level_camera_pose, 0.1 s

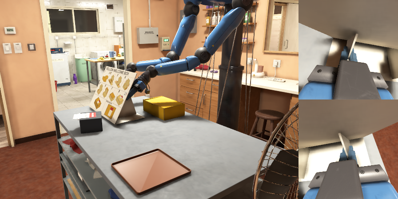R -279 348 1548, -69 58 -44, -54 0 84, 7. L -143 347 1336, -69 58 -44, -54 0 84, 7. Base. Camera 1316, -1 26 96, 100 3 0
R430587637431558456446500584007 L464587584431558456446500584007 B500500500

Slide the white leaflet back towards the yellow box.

R434586634431557455446500584001 L468586581431558456446500584000
